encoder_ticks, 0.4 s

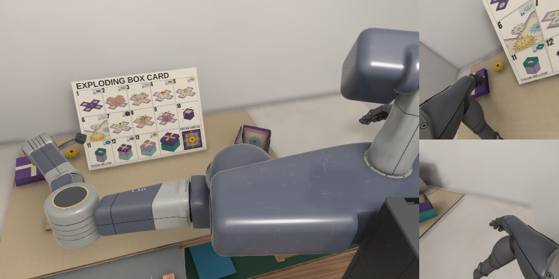R joints 63 58 -49 80 79 -84 1, 534 -313 143, -9 49 -87, 99 17 0, 96, tips 15 -13 123, 21 106 124, 4 107 125, -13 107 121, -28 104 102. L joints 90 87 -99 52 102 -44 -8, 420 717 68, 3 -4 -100, -84 -54 0, 96, tips 15 26 115, 21 -120 115, 4 -120 117, -12 -121 113, -28 -116 93. Torso joints 538. Camera -315 293 816, 77 -4 -64, -4 -100 2
2762,2705,1486,2963,2950,1095,2062,96,15,-13,123,21,106,124,4,107,125,-13,107,121,-28,104,102,3067,3035,916,2634,3204,1550,1952,96,15,26,115,21,-120,115,4,-120,117,-12,-121,113,-28,-116,93,538

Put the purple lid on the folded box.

2763,2705,1486,2964,2950,1094,2062,96,15,-13,123,21,106,124,4,106,125,-13,107,121,-28,104,102,3021,3014,972,2525,3255,1490,1798,96,15,26,115,21,-120,115,4,-121,116,-12,-122,112,-28,-118,92,538
